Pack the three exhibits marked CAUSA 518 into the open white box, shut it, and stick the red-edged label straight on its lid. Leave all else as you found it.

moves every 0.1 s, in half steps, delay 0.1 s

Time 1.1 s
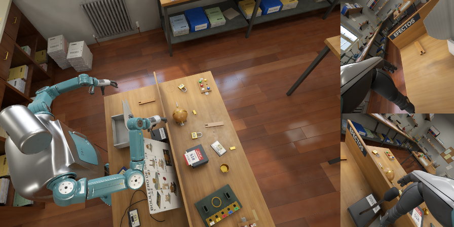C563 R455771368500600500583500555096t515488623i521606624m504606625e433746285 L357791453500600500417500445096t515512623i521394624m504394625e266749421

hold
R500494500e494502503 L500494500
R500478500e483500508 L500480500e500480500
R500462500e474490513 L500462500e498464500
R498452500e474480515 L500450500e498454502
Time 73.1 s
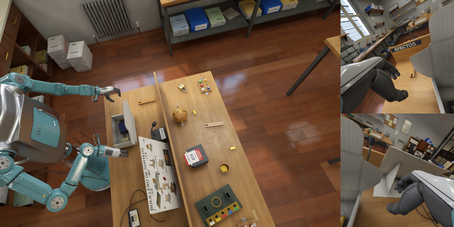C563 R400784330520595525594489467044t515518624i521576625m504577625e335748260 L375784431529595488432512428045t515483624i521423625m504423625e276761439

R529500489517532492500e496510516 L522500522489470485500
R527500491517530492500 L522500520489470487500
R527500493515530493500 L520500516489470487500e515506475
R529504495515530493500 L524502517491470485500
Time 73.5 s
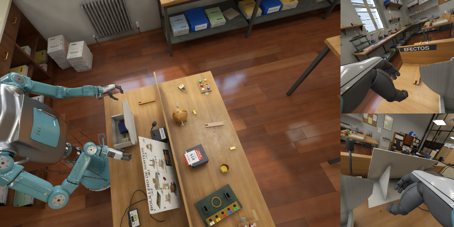C563 R407784328532590530583489445045t515517624i521577625m504577625e334750263 L381784436542590488451511413045t515483624i521423625m504423625e278763433

R532504497517530492500 L528504517491470485500
R534506501517530492500 L531506513489470487500e528498479
R536508504515530491500 L533508511489470487500e533492491
R533508507515530491500 L533508511489468485500e535488496
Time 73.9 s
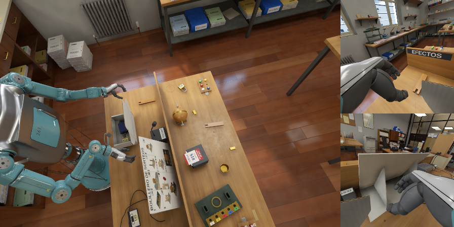C563 R414785328543584532568493427045t515517624i521577625m504577625e334753270 L387785439553584492473508404045t515483624i521423625m504423625e283764428

R531508509517530494500 L531508507489470485500e535488494
R527508511515528493500 L528508503489472487500e533488495
R523508512513524493500 L524508498491476489500e530488497
R518506518509514495500 L523506492495486493500e528486503
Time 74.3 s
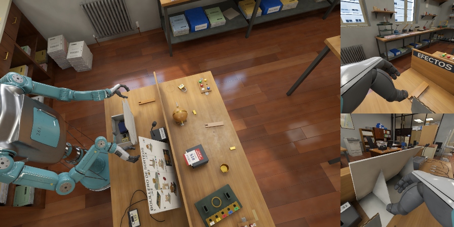C563 R421786330554578531551498414045t515517624i521577625m504577625e335755280 L394786441563578498495502400045t515483624i521423625m504423625e290761426

R511506525502502498500 L524506482498498498500e523484508
R504504522500498500500 L516504484e515488510
R498502516 L505502486500502500500e507492511
R488500515500498500500 L496500481e499496512
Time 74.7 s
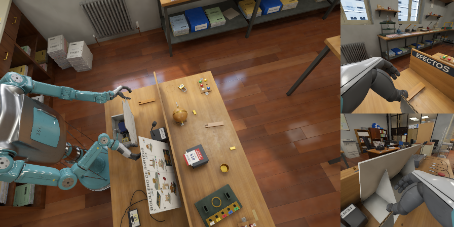C563 R423787334556577531548500412045t515517624i521577625m504577625e336755286 L398787438564577499498500400044t515482624i521423625m504423625e295758428

R480500518500496500500 L491500473500504500500e493502507
R470500519500492498500t500496500 L483502466498508498500t500504500e482510500
R462502522502490498500t501492500 L478502462498510498500t500509501e471518489
R459502524502486498500t501488501 L476504459500514498500t501514501
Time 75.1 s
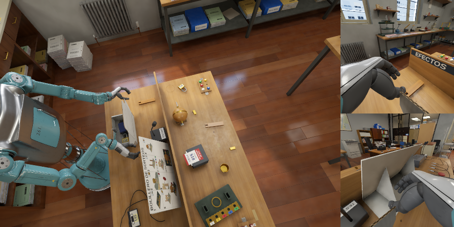C563 R419787335556576533551500414036t514526624i521577625m504577625e335756285 L395787435565576496495500400034t515473623i521423625m504423625e293758430

R462504520500484498500t501487501 L478504464502516498500t501515501
R470504519500478496500t501491500 L481504470500522496500t501511500
R474502521503472494500 L487502469499528494500t501508500
R482500520505468494500e494494459 L493500471499532492500
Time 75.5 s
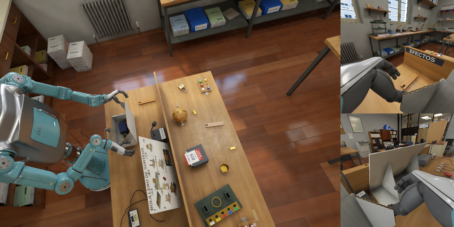C563 R412787340552574542563500422048t515514625i521577625m504577625e331758280 L390788427566574486480500402048t515486624i521423625m504423625e286761431

R488500521507466495500t501498500e500490458 L498498476499534492500t501503500
R492500521507466495500t501499500 L502500478499534494500t501501500
R494502519506466497500t501500500 L506500481497534494500t501500500
R496500520506466497500 L506500481495536493500t501499500
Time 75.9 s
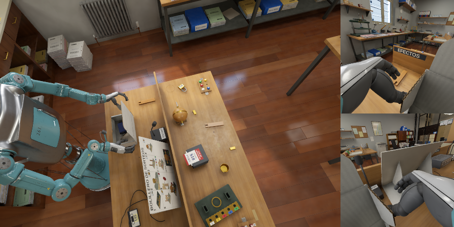C563 R409787345542570557580500440048t515514624i521577625m504577625e330757272 L390787421564571469456500410049t515487624i521423625m504423625e280761437

R498500520506466497500t501500500 L508500481495534493500t502500500
R498500520506468497500t501499500 L508500483497530494500t502500500
R500500516506472497500t501498501 L508500485496526496500e507478533
R501500514504480498500 L505500488496520498500
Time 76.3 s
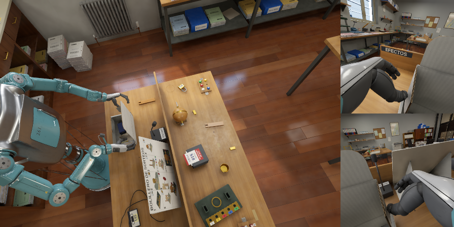C563 R408787350529567569592500461044t515518624i521577625m504577625e331754266 L392787417557567453436501423045t514483624i521423625m504423625e279757444

R499500510502488500500 L503500492496512498500t503502501
R497500506502496500500
L500500498500502500500t504503501
Rt502495500
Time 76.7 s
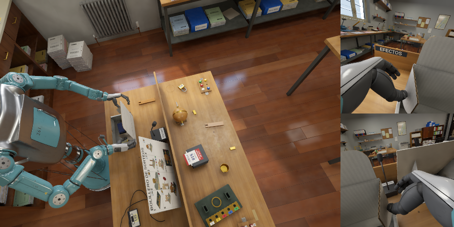C563 R408787351524565572595500469043t514519624i521577625m504577625e333752264 L392787415554565447430500429044t514482624i521423625m504423625e280754448

hold
Rt503494500
R500500502500500500500t502497501i500499500m500499500 Lt503501500i500501500m500501500
R501500508502492500500t501503500i500495500m500495500 L505500494498506500500t501495500i500505500m500505500
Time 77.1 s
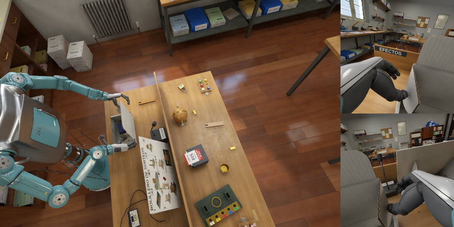C563 R408787351524565572595500469044t514518624i521577625m504577625e332752264 L392787415554565447430500429044t515483625i521423625m504423625e280754449

R501502514504482498500t501504500 L509500487496518498500
R502502520506474499500t501504500i500495500m500495500e527474491 L512502481496528496500t501496500i500505500m500505500
R503504526506468501500t501503500i500495500m500495500 L514502477494532495500t501496500i500505500m500505500
R505502529506468501500t501502501i500495500m500495500 L519502476494532497500t501497500i500505500m500505500
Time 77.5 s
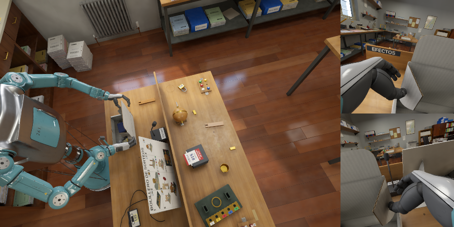C563 R407787355513563577599500484032t514524624i521571625m504572625e336749262 L393787412546563438420500441033t514476624i521428625m504429625e283751452

R505502531508468499500t501502501i500495500m500495500 L519502476494532497500t501497500i500505500m500505500
R505500529506472499500t501502501i500495500m500495500 L516500480494528497500t501497500i500505500m500505500
R506498525504478500500t501504500i500495500m500495500 L514500483496522498500t501497500i500505500m499500500
R502498522502484500500t501500500i500495500m500495500 L512500483498516500500t501502500i500505500m500499500
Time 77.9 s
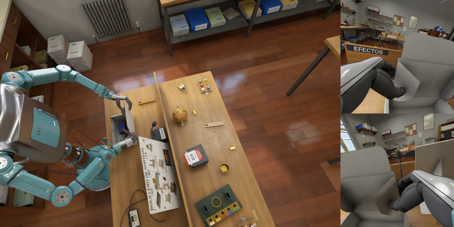C563 R408788361495559580600500506024t513527625i521565625m504565625e344741264 L397788407533559427408501460024t513473624i521434625m504434625e293740458

R502500520500488500500i500495500m500495500 L510500481498512502500i500505500m500498500
R500500518t502501500i500498500m500499500 L510500483t502496499i500502499m500503499
R501500514500498500500t503509498i500497498 L507500489500502500500t503491499i500502499m500504499
R499500512t503515496i500494497m500498498 L503502490i500502499
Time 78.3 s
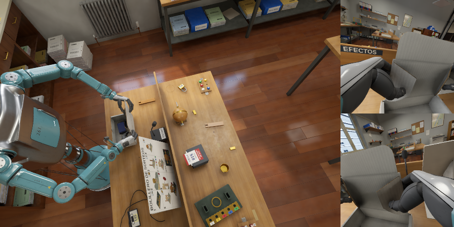C563 R408787364489559580599500513020t513526625i521561626m504561625e350735267 L398787404527559424406500466024t513475624i521438625m504433625e302731458

R501500510t503517496i499491497m500496498 L505502492t502494499i500503499
R501500508t502512496 L505500492t501496499i500506498m500502499
Rt501505499 Lt501495499i500506498m500503499
R500500504t500499501i500497500m500500501 L500500496t501498500i500503499m500501500
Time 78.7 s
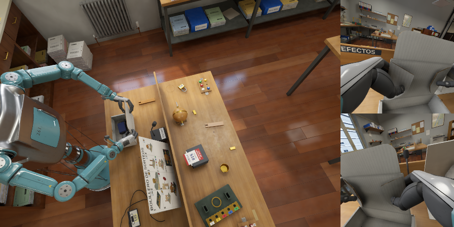C563 R408788366489559580599500513005t515538622i520557624m504559624e350736268 L399788402527559424406500467014t514468623i521440624m504437624e302732457

R498500504t500501500i500497499 Li500502500
R498500504t501504499i500496499m500499500 Lt501498500m500500501
Rt501507498i500495498 Lt501496499i500503499m500501500
R500500502t501508498m500498499 Lt501494499i500504499
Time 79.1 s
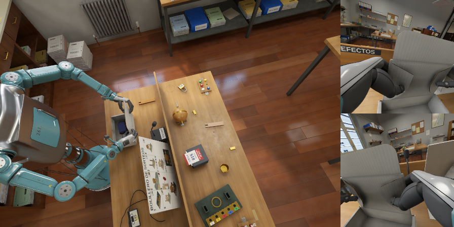C563 R408788367489559580599500513006t514536623i520556624m504558624e350736269 L399788402527559424406500467012t514467623i521441624m504438624e302733457

Ri500494498 Lt501495498
Rt501509497i500492497m500497499 Lt501501500i500501500m500499500
Lt501499500i500503500m500501500
Rt501505499i500495499m500498500
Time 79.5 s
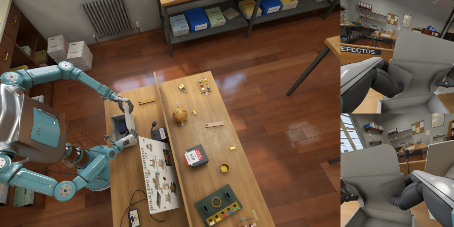C563 R408788367489559580599500513004t514537623i521556624m504557624e350736269 L399788402527559424406500467011t514466623i521442624m504439624e302733457

Lm500502500
hold
Rt501508498i500494498m500498499 Lt501497500m500502500
Rt501510497m500497499 Li500503499
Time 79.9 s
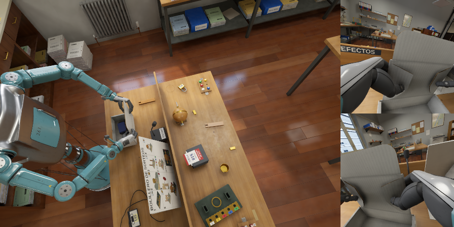C563 R408787367489559580599500513005t514536623i521555625m504557624e350736269 L399788402527559424406500467009t514466623i521442625m504440624e302733457

Ri499493497
Rt501511496i499492497m501496498 Lt501495499i499505499m500502500
Rt500507498i500495498m500497499 Lt500497499i500503499m500501500
R500500498t500501500i501499500m500499500 L500500502t500500499i500501500m500499500
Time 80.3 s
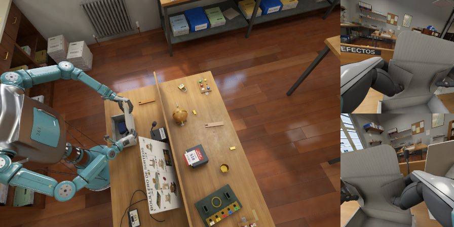C563 R408787367489559580599500513004t514537623i521555624m504556624e350736269 L399788402527559424406500467008t514465624i521443625m504441624e302732457

R501500494t500499500i500501500m500501500 L497498508500498500500t500502500i500498500
R503498486500502500500t500499500i500502500m500502500 L494496521500494500500t500503500i500497500m500497500
R505494474498506500500t500498500i500502500m500503500 L488492537502492500500t500502500i500497500m500497500
R506492460498510500500t500498500i500503500m500503500 L481488552502488500500t500502500i500497500m500497500
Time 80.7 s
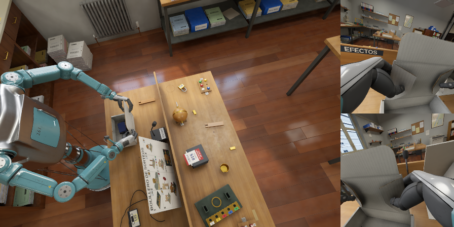C563 R408787365490559580599500512009t514534624i521557625m504558625e350736268 L398787405529559425407500464013t514468624i521441625m504439625e300733458

R507490450500512500500t501493500i500509500m500509500 L480488560502486500500t501507500i500491500m500492500
R508490446500510500500t502486500i500516500m500514500 L482492560504490500500t501514500i500484500m500487500
R507488448498510500500t502480500i500519501m500516501 L487496547508498499500t501518500i500479499m500483500
R507482454498512498500t501485500i500515500m500514500 L493500525513512495500t501519500i500481500m500482500
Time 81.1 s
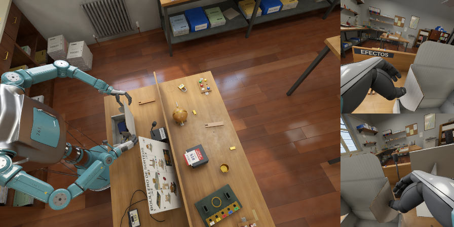C563 R410785354497560580600500504030t515524624i522569625m504569625e346737260 L395785417535561429410501457034t515478624i521428625m504429625e292735463

R506472462501512494500t500492500m500509500 L501500508517524494500t500518500i500483500m500482500
R503462470501510486500 L503500506521528492500t500518501i500485501m500482501
R500450478502510480500 L503500510523528492500t500515501i500487501m500482501
R500442484504512476500e463524484 L501502510523528494500t500515499i500486499m500484500
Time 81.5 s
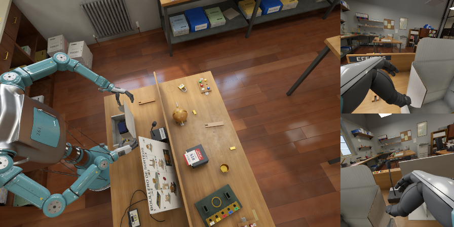C563 R411778347507559580600493496053t515513624i522580625m504581625e341738253 L395785420527568432404511473079t515500625i521406626m504406626e299721466

R499438488505514474500e467524491 L501502508523528494500
R501438490505512474500e468526497 L501504506523528494500
R502440496505512474500e471528505 L502504504521530494500
R504442502503512474500 L502504504521530494500e526482481
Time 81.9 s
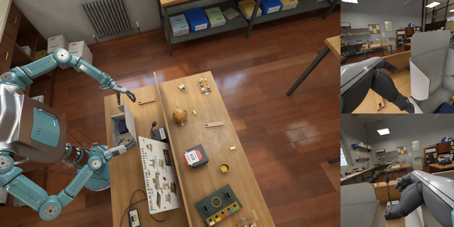C563 R412764344526554580596475487053t515513624i522581625m504581625e333743251 L395786422517578440402519496096t515512623i522395624m504394625e309709463

R505444511503512474500 L502504504523528494500
R506448523504512476500 L502504504523528494500e516494486
R507450529504512476500 L502502502521530492500
R506452537503512474500 L502506502521528492500
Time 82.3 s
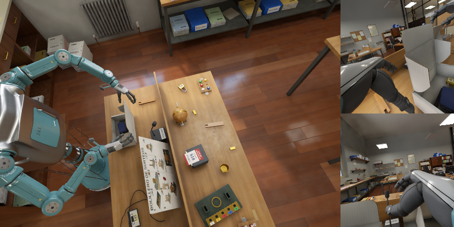C563 R414752347542546578588458477053t515513624i522581625m504581625e330750256 L395787423509586450405522521096t515512623i522395624m504393625e314706459

R508454541503514474500 L504504502521528492500e516502484
R507460545505514474500 L504504502521528494500
R503468549505512474500 L502504502521528494500e511506487
R499474552502512476500 L502504502523528492500
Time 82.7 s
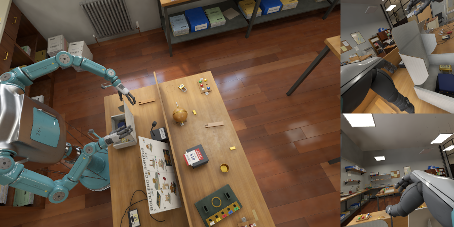C563 R416742356557535574576443468053t515513624i522581625m504581625e327758270 L395788424505593463413522544096t515512623i521395624m504393625e317706455

R496482556502512476500e477524586 L502504504523528492500e509506487
R494490560503512474500e486512577 L502502502521530492500
R489498563503512474500e502502561 L500506502521530494500e510508485
R485502565503512474500e513494554 L502506502521528494500
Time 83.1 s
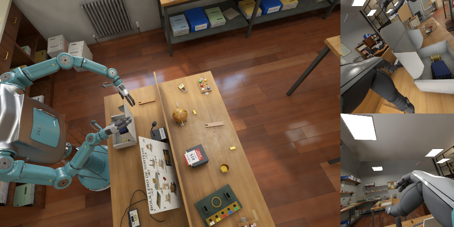C563 R415739368569522569561431461053t515513624i522581625m504581625e323763288 L395789425504597477426518565096t515512623i521395624m504393625e319707453

R486506561502512476500e513490554 L502506502521526494500e507506487
R486504555502510478500 L502504502521526492500
R487504547502508482500 L500504502517524494500
R491504533501506486500 L500502502513518495500
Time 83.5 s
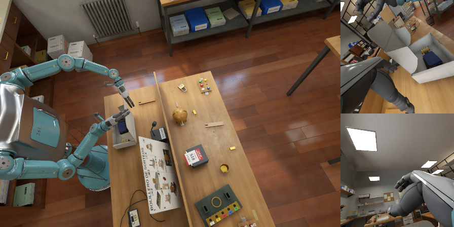C563 R413739380577508564545423455053t515513624i522581625m504581625e326761300 L396790427506599492442510581096t515512623i522395624m504393625e321708450

R496502520501504492500 L500502500508512497500
hold
R500500502
R500500500500500500500
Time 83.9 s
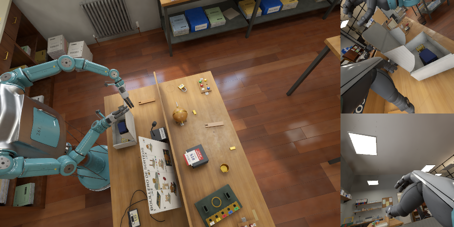C563 R412740384579504562540421453053t515513624i522581625m504581625e327759305 L396790427507600496448507585096t515512623i521395624m504393625e322708448

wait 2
R502504500
R502510500
R504518500500500498500
R502524498 L502502496
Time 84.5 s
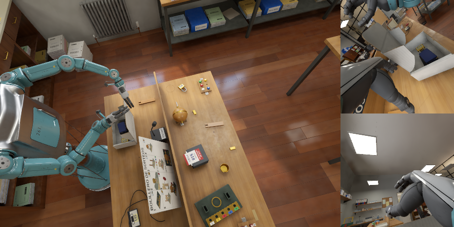C563 R412740384579504562540421453053t515513624i522581625m504581625e327759305 L396790427507600496448507585096t515512623i521395624m504393625e322708448

R490522497501500494500 L503502490
R476518496499500492500 L504500482
R469514493497502494500 L506498483
R467516493496502496500e494508477 L506500483
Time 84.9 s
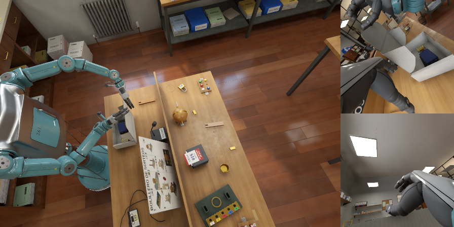C563 R410744384579500562537420453050t516515624i522581625m504581625e328759304 L396791425507600496448507585096t515512623i521395624m504393625e323708447

R467518493494502497500t497495500e494508475 L504502484
R467520493492502497500t496492500 L504502484
R467524493490502497500t494490500 L503500486
R468530495488502499500t492487500 L503500486
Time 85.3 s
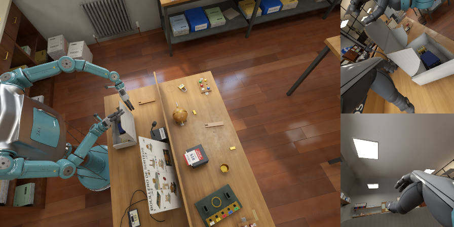C563 R403746382580500560534417455045t520520624i522581625m504581625e325761300 L397791421507600496448507585096t515512623i521395624m504393625e324708446

R470538497484502502500t490485500 L502500484
R472544497478502504500t489482499 L500502482
R474548499471502507500t487480499 L496502479
R476546500469502511500t487480498 L490502477502500498500
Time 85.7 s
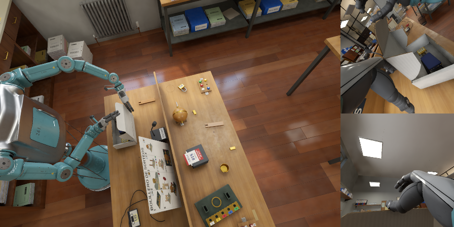C563 R396749381580505559534415461043t521522624i522581625m504581625e320764296 L397790418507600496448507585096t515512623i521395624m504393625e324707445

R476546500466502515500t488481498 L485506468
R474538501466502517500 L483508472505500494500i499499500
R474532501468500519500t497494499 L484510476505500494500
R474530503468498519500t499497500 L490510483505500494500
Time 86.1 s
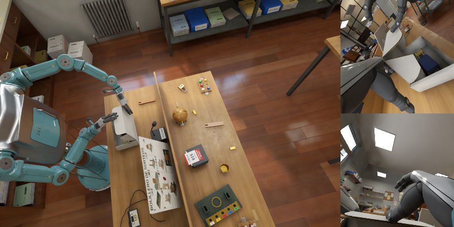C563 R389759381579529554544412483062t510504623i522581625m504581625e312767292 L394791413509600497447507585096t515512623i521395624m504393625e323704447

R478526504468498519500t500499500e483504490 L498518484505500494500i500499500
R480526502468496521500t501500501e499500490 L504526482505500494500
R484526502470496521500t502500501e503498494 L506534481503500494500
R483526504469494523500t502500501 L508536483503500494500
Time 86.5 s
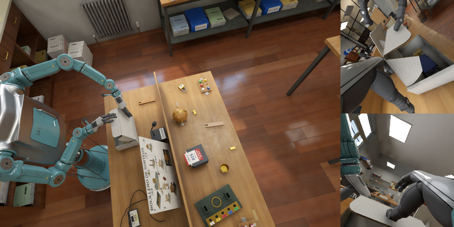C563 R384765381572552546557418503058t511508623i522581625m504581625e308768290 L393795409513599500447507585096t515512623i521395624m504393625e324705447

R485526505469494523500t502499500 L512542485505500494500
R485528505471492523500t502499500 L516546486505500494500
R487532505473492525500t502499500 L519544488
R489532507475492526500t503499500 L517538490500498496500
